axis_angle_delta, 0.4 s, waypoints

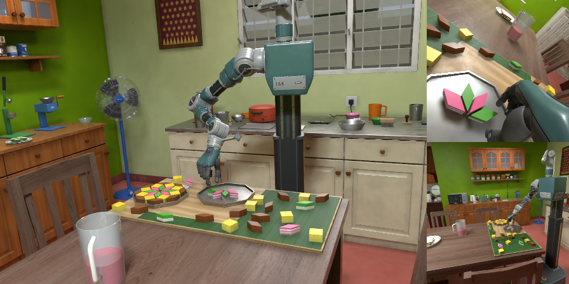R 337 -278 820, 1 5 -100, 95 -31 0, 27, tips 15 18 124, 15 76 125, 7 43 74, -10 41 66, -21 39 59. Base. Camera 1658 109 1302, -94 -27 -22, -26 96 -6

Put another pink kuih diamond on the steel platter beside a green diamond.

position: -5.8 -7.1 0.1; rotation: -0.05 0.03 -1.00 27.0; gripper: 2.7; thumb: 0.0 0.0 0.0; index: 0.0 0.0 0.0; middle: 0.0 0.0 0.0; ring: 0.0 0.0 0.0; little: 0.0 0.0 0.0
base: 0.0 0.0 0.0
